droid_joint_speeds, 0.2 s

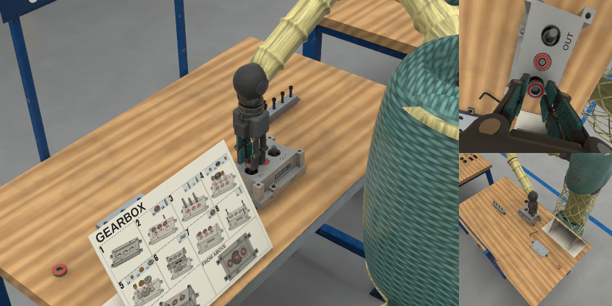R joints 112 46 47 124 88 59 -9, 588 -193 118, 0 0 -100, -99 14 0, 31. Torso joints 810. Base. Camera -146 1079 1242, 43 -68 -60, -85 -52 -2

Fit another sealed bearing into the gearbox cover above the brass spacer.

[-0.02, 0.00, -0.01, -0.01, -0.02, -0.02, 0.00, 0.80, 0.000, 0.000, 0.000, 0.00]
